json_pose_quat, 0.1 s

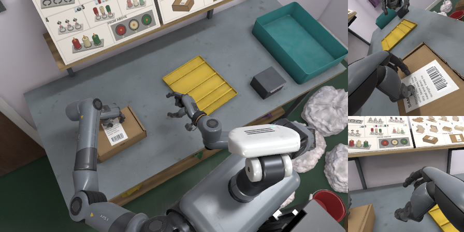R 473 -140 173, 67 41 -62, 71 -62 35, 39, tips 17 9 123, 27 84 125, 6 44 75, -13 40 67. L 597 72 90, 0 0 -100, 12 99 0, 14, tips 19 -26 122, 26 -70 125, 6 -43 74, -13 -40 66. Base. Camera 59 226 1189, 32 -30 -90, -64 -76 3
{"right": {"position": [0.473, -0.140, 0.173], "rotation": [0.019, -0.788, -0.438, -0.433], "gripper": 0.039, "thumb": [0.017, 0.009, 0.123], "index": [0.027, 0.084, 0.125], "middle": [0.006, 0.044, 0.075], "ring": [-0.013, 0.040, 0.067]}, "left": {"position": [0.597, 0.072, 0.090], "rotation": [0.003, 0.062, 0.998, -0.002], "gripper": 0.014, "thumb": [0.019, -0.026, 0.122], "index": [0.026, -0.070, 0.125], "middle": [0.006, -0.043, 0.074], "ring": [-0.013, -0.040, 0.066]}, "base": [0.000, 0.000, 0.000]}

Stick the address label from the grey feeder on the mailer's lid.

{"right": {"position": [0.475, -0.140, 0.172], "rotation": [0.019, -0.788, -0.438, -0.432], "thumb": [0.017, 0.009, 0.124], "index": [0.028, 0.084, 0.125], "middle": [0.006, 0.044, 0.074], "ring": [-0.013, 0.040, 0.066]}, "left": {"position": [0.598, 0.075, 0.083], "gripper": 0.028, "thumb": [0.014, -0.013, 0.124], "index": [0.025, -0.072, 0.125], "ring": [-0.013, -0.040, 0.067]}}
